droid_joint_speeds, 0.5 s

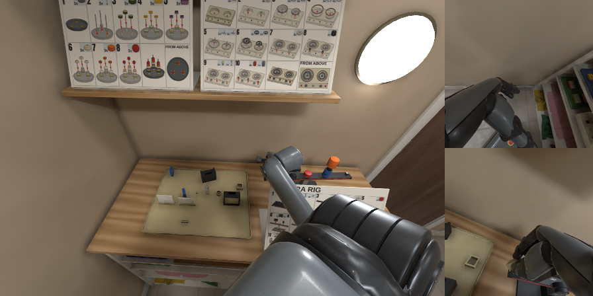R joints -24 17 22 123 9 -71 43, 371 -526 1071, 13 9 -99, 59 -81 0, 8, tips 17 33 123, 24 55 123, 6 60 125, -14 43 57. L joints -28 6 9 74 61 -34 19, 245 303 725, 26 -76 -60, -49 -64 59, 96, tips 17 13 122, 29 -106 123, 6 -107 125, -18 -107 121. Torso joints 893. Base. Head -40 42. Camera 114 -53 1655, 57 -48 -67, -64 -77 0

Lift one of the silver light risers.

[0.01, 0.03, 0.03, 0.07, 0.03, -0.09, 0.00, 1.00, -0.002, -0.008, 0.003, 0.000, 0.003, -0.001, 0.000, 0.004, 0.002, 0.000, 0.000, 0.000, 0.00, 0.00, 0.00, 0.00, 0.01, 0.00, 0.00, 0.00, 0.000, 0.000, 0.000, 0.000, 0.000, 0.000, 0.000, 0.000, 0.000, 0.000, 0.000, 0.000, 0.000, 0.000, 0.000, 0.000, 0.00, 0.00]
